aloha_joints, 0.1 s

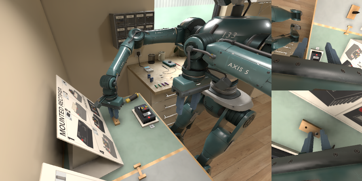R joints 93 16 -125 62 -69 61 -4, 566 -137 28, -1 0 -100, 71 -71 -1, 20. L joints 90 45 -77 123 96 -101 -11, 362 152 223, 1 0 -100, 100 1 1, 51. Torso joints 416. Base. Camera 647 416 528, -31 -79 -54, -92 39 -5
[1.565, 0.793, -1.350, 2.151, 1.680, -1.755, -0.195, 0.46, 1.620, 0.272, -2.190, 1.089, -1.209, 1.071, -0.077, 0.18, 0.416, 0.000, 0.000, 0.000]

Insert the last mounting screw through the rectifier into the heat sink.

[1.565, 0.793, -1.350, 2.151, 1.680, -1.755, -0.195, 0.46, 1.620, 0.272, -2.190, 1.089, -1.208, 1.071, -0.068, 0.14, 0.416, 0.000, 0.000, 0.000]
